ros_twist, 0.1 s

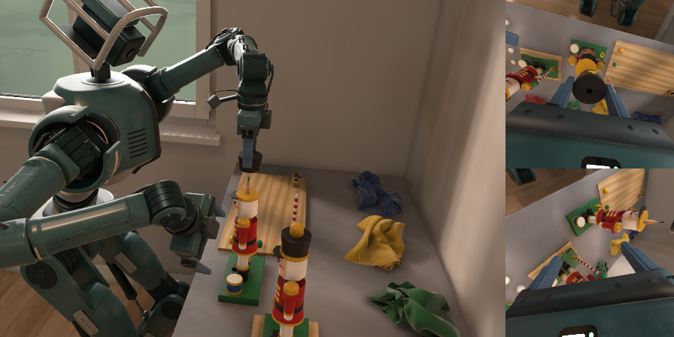R 356 -284 978, 26 63 -73, 10 73 67, 110. L 403 -76 1081, 1 0 -100, 2 100 0, 56. Base. Camera 500 -1062 1501, -8 91 -41, 99 11 5

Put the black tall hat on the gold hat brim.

right_twist: {linear: {x: 0.000, y: 0.000, z: 0.000}, angular: {x: 0.00, y: 0.00, z: 0.00}}
right_gripper: {position: 0.110}
left_twist: {linear: {x: -0.002, y: -0.010, z: -0.006}, angular: {x: 0.00, y: 0.00, z: 0.00}}
left_gripper: {position: 0.046}
cmd_vel: {linear: {x: 0.000, y: 0.000}, angular: {z: 0.00}}
